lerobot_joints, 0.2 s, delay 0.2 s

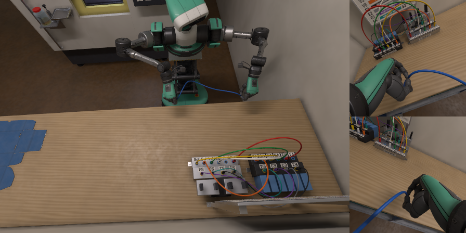R joints 131 44 -102 101 -97 64 -109, 602 -92 128, 2 26 -96, 100 -7 0, 0, tips 19 37 107, 19 53 108, 6 45 63, -10 43 56, -22 41 51. L joints 126 70 -95 96 92 -65 37, 602 303 129, 1 -27 -96, -100 -6 0, 0, tips 18 -38 107, 19 -53 109, 7 -45 63, -10 -43 56, -22 -41 51. Torso joints 155. Base. Camera 1148 -82 1003, -45 -3 -89, 4 100 -5
{"right_j1.pos": 131.5, "right_j2.pos": 44.2, "right_j3.pos": -102.2, "right_j4.pos": 101.5, "right_j5.pos": -97.2, "right_j6.pos": 64.1, "right_j7.pos": -109.1, "right_grip.pos": 0, "right_thumb_x.pos": 18.6, "right_thumb_y.pos": 37.4, "right_thumb_z.pos": 106.7, "right_index_x.pos": 19.1, "right_index_y.pos": 52.8, "right_index_z.pos": 108.3, "right_middle_x.pos": 6.3, "right_middle_y.pos": 44.8, "right_middle_z.pos": 62.5, "right_ring_x.pos": -9.9, "right_ring_y.pos": 43.2, "right_ring_z.pos": 55.7, "right_little_x.pos": -21.8, "right_little_y.pos": 41.5, "right_little_z.pos": 51.0, "left_j1.pos": 126.0, "left_j2.pos": 69.8, "left_j3.pos": -95.4, "left_j4.pos": 96.4, "left_j5.pos": 91.6, "left_j6.pos": -65.2, "left_j7.pos": 37.1, "left_grip.pos": 0, "left_thumb_x.pos": 18.0, "left_thumb_y.pos": -38.3, "left_thumb_z.pos": 106.8, "left_index_x.pos": 18.7, "left_index_y.pos": -53.3, "left_index_z.pos": 108.6, "left_middle_x.pos": 6.7, "left_middle_y.pos": -44.7, "left_middle_z.pos": 62.5, "left_ring_x.pos": -10.1, "left_ring_y.pos": -42.9, "left_ring_z.pos": 55.9, "left_little_x.pos": -21.8, "left_little_y.pos": -41.5, "left_little_z.pos": 50.8, "t1.pos": 155.0, "forward.pos": 0.0, "left.pos": 0.0, "turn_left.pos": 0.0}

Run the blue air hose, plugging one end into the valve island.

{"right_j1.pos": 131.1, "right_j2.pos": 29.4, "right_j3.pos": -100.1, "right_j4.pos": 91.4, "right_j5.pos": -96.7, "right_j6.pos": 63.4, "right_j7.pos": -98.5, "right_grip.pos": 0, "right_thumb_x.pos": 19.1, "right_thumb_y.pos": 49.2, "right_thumb_z.pos": 99.9, "right_index_x.pos": 21.6, "right_index_y.pos": 41.3, "right_index_z.pos": 100.6, "right_middle_x.pos": 6.3, "right_middle_y.pos": 44.3, "right_middle_z.pos": 62.9, "right_ring_x.pos": -10.3, "right_ring_y.pos": 42.8, "right_ring_z.pos": 55.6, "right_little_x.pos": -21.2, "right_little_y.pos": 40.7, "right_little_z.pos": 51.3, "left_j1.pos": 126.4, "left_j2.pos": 66.9, "left_j3.pos": -94.0, "left_j4.pos": 92.1, "left_j5.pos": 94.2, "left_j6.pos": -64.6, "left_j7.pos": 40.5, "left_grip.pos": 0, "left_thumb_x.pos": 18.7, "left_thumb_y.pos": -49.6, "left_thumb_z.pos": 99.9, "left_index_x.pos": 21.4, "left_index_y.pos": -41.7, "left_index_z.pos": 101.6, "left_middle_x.pos": 6.7, "left_middle_y.pos": -44.3, "left_middle_z.pos": 62.9, "left_ring_x.pos": -10.2, "left_ring_y.pos": -43.3, "left_ring_z.pos": 55.8, "left_little_x.pos": -21.4, "left_little_y.pos": -41.3, "left_little_z.pos": 51.0, "t1.pos": 155.4, "forward.pos": 0.1, "left.pos": 0.0, "turn_left.pos": 0.0}
